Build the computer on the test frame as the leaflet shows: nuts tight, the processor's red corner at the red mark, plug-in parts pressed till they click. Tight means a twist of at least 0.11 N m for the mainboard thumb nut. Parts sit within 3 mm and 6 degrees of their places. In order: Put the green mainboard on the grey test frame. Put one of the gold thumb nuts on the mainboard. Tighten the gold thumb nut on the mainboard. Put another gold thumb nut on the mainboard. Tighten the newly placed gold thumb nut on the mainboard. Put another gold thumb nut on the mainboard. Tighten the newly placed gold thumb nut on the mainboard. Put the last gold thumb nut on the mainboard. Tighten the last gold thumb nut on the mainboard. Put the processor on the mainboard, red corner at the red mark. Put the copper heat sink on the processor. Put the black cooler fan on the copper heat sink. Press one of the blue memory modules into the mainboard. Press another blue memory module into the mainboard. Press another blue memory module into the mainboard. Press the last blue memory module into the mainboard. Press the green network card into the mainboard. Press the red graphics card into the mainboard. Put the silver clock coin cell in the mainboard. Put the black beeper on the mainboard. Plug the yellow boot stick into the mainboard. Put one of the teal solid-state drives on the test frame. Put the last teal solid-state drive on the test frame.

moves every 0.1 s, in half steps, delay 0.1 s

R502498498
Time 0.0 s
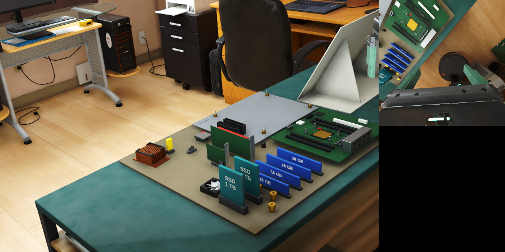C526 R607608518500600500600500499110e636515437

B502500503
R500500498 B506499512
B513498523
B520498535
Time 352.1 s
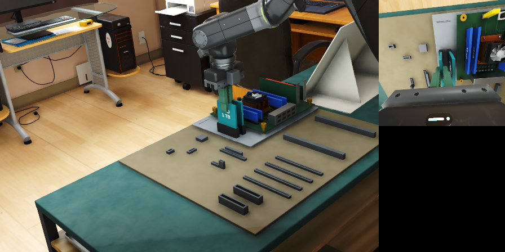C526 R511645574500600500574500567008e566542513

hold
hold
hold
hold
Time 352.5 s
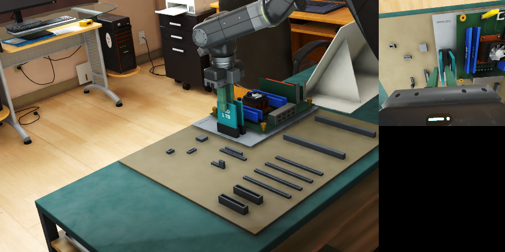C526 R511645574500600500574500567017e566542513

R502490500
R502476500
R502454498
R503438494
R501438482
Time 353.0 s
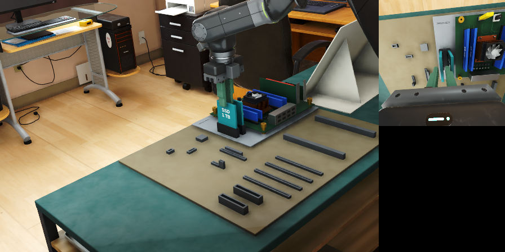C526 R511639574500600500574500567017e568540512

R500450465500500500540
R498468439500500500540
R498484420500500500540
R496490418500500500540
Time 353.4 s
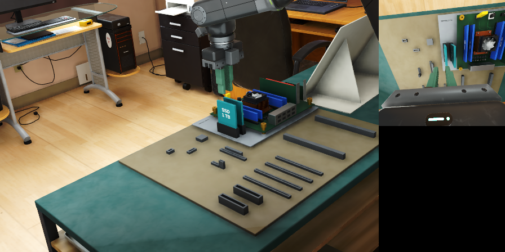C526 R511629566500600500574500567017e572534506

R498492427500500500522
R501496447
R501498470
R500498486
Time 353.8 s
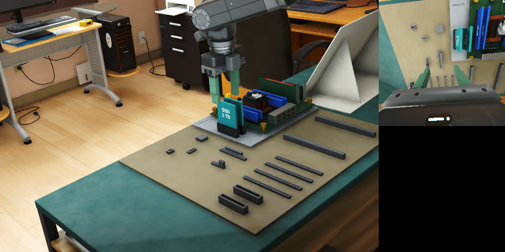C526 R510627551500600501574500567060e575529497

hold
hold
hold
hold
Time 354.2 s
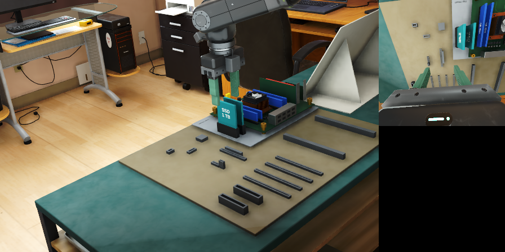C526 R510627549500600500574500567060e575528496

hold
hold
hold
hold
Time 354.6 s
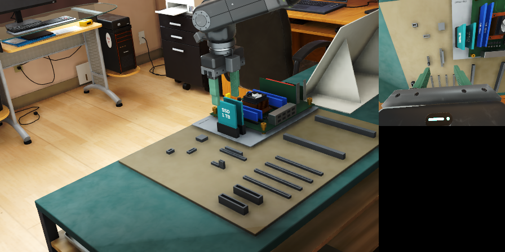C526 R510627549500600500574500567060e575528496

hold
